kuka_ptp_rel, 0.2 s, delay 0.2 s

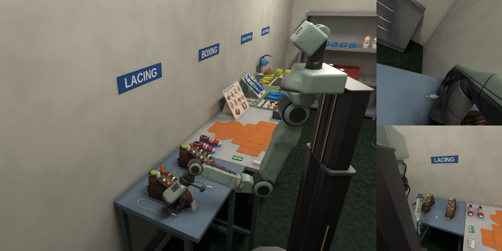R joints 4 8 103 15 -77 -35, 614 24 27, 6 -11 -99, 87 50 0, 11, tips 22 35 129, 23 78 131, 8 52 89, -13 48 79. Torso joints 654. Base. Camera 508 1066 1002, 2 -90 -43, -100 -2 -1

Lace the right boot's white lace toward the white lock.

PTP_REL {A1 0.02, A2 -0.26, A3 -1.25, A4 0.14, A5 1.43, A6 -0.44}
GRIP(10.7)
